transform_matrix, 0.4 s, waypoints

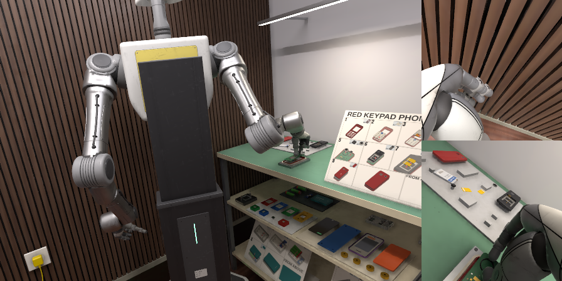R 117 -589 887, 12 -1 -99, 57 -82 8, 3, tips 17 36 122, 18 64 124, 7 48 73, -11 45 64. L 168 250 623, 36 -67 -65, -63 -69 36, 104, tips 9 10 133, 25 -112 135, 6 -113 135, -11 -113 131. Base. Camera -1014 68 1319, 95 -18 -25, -22 -97 -11
right matrix: 0.812 0.571 0.124 0.117 0.576 -0.817 -0.011 -0.589 0.095 0.080 -0.992 0.887; gripper: 0.003; thumb: 0.017 0.036 0.122; index: 0.018 0.064 0.124; middle: 0.007 0.048 0.073; ring: -0.011 0.045 0.064
left matrix: 0.688 -0.630 0.360 0.168 -0.284 -0.690 -0.666 0.250 0.668 0.356 -0.654 0.623; gripper: 0.104; thumb: 0.009 0.010 0.133; index: 0.025 -0.112 0.135; middle: 0.006 -0.113 0.135; ring: -0.011 -0.113 0.131
base: 0.000 0.000 0.000

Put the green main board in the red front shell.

right matrix: 0.812 0.571 0.122 0.115 0.576 -0.817 -0.008 -0.588 0.096 0.076 -0.992 0.882; gripper: 0.000; thumb: 0.017 0.040 0.121; index: 0.019 0.061 0.123
left matrix: 0.689 -0.630 0.359 0.168 -0.285 -0.691 -0.664 0.250 0.666 0.355 -0.655 0.623
